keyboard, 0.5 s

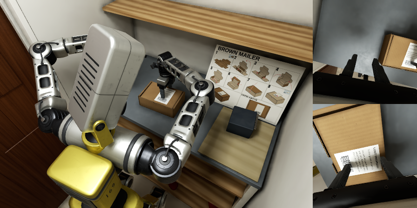R 16 742 787, 1 100 2, 48 -3 88, 78. L -206 642 859, 10 98 18, 87 0 -49, 40. Base. Camera 838, -4 73 68, 100 5 0

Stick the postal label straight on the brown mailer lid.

R> f10
